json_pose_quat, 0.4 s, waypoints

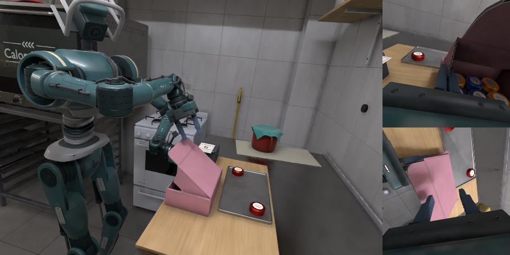R 493 -9 241, 48 -3 -88, 87 -5 48, 56. L 516 75 99, 99 -5 -9, -5 -100 -1, 2. Base. Camera 672 -794 529, -22 93 -31, 96 26 10
{"right": {"position": [0.493, -0.009, 0.241], "rotation": [0.181, 0.705, 0.664, 0.171], "gripper": 0.056}, "left": {"position": [0.516, 0.075, 0.099], "rotation": [0.011, 0.738, -0.021, 0.675], "gripper": 0.002}, "base": [0.000, 0.000, 0.000]}

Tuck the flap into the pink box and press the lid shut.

{"right": {"position": [0.492, -0.006, 0.236], "rotation": [0.181, 0.699, 0.672, 0.165]}, "left": {"position": [0.515, 0.075, 0.096], "rotation": [0.008, 0.744, -0.020, 0.668], "gripper": 0.004}}
